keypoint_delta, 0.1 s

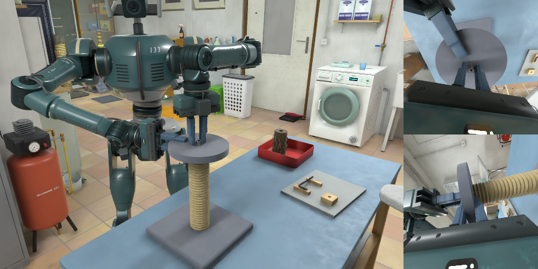R -55 313 734, 92 1 -40, -1 100 0, 18. L -15 292 719, 0 100 0, 89 0 45, 20. Base. Camera 587, 0 36 93, 100 1 0

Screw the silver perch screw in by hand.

R500500500500515501501480501 L500500500486499515514499485 B500500500
